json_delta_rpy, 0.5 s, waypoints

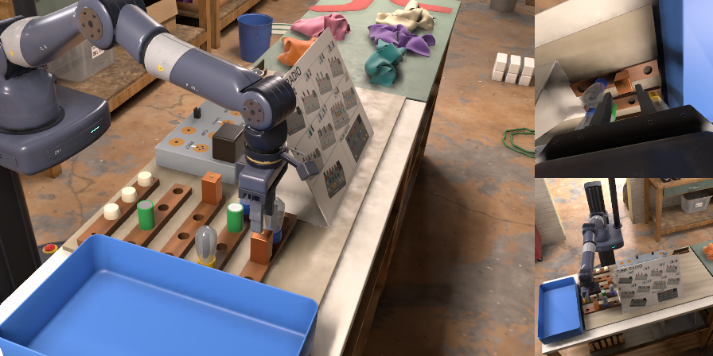R 723 -87 129, -1 1 -100, 12 -99 -1, 42. Base. Camera 1073 -789 750, -36 74 -57, 89 46 4

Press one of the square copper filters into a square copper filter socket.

{"arm": {"position": {"x": 0.2, "y": 0.4, "z": -10.5}, "rotation": {"roll": -0.1, "pitch": -0.3, "yaw": 0.0}}}
